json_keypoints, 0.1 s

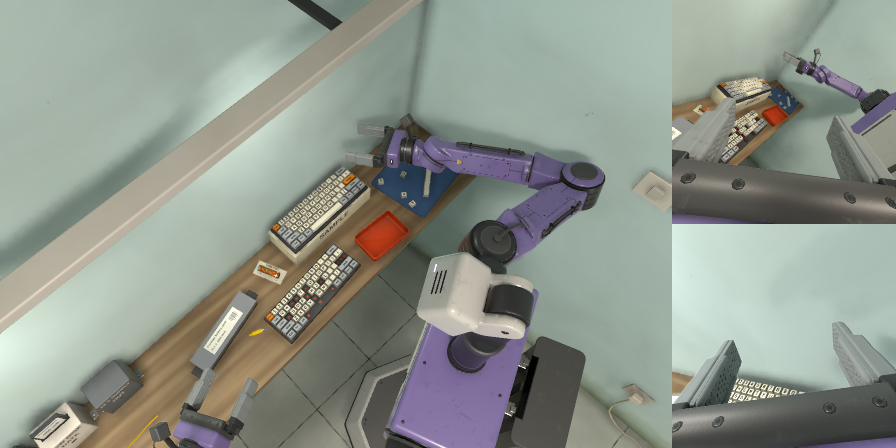R 458 -463 273, 98 13 -14, 11 -98 -16, 94. L 432 206 385, 7 -99 -14, -90 -13 41, 94. Base. Camera 157 264 1376, 20 -40 -89, -91 -41 -3
{"right": {"points": [339.9, -478.8, 289.0, 451.6, -407.3, 281.8, 463.9, -519.1, 263.2]}, "left": {"points": [423.2, 324.8, 401.4, 380.5, 199.2, 407.9, 483.6, 213.5, 361.4]}, "base": [0.0, 0.0, 0.000]}

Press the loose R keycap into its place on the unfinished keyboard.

{"right": {"points": [315.2, -517.3, 255.1, 435.9, -482.2, 212.1, 408.8, -591.9, 197.5]}, "left": {"points": [423.0, 324.9, 401.4, 380.4, 199.2, 408.0, 483.5, 213.6, 361.4]}}
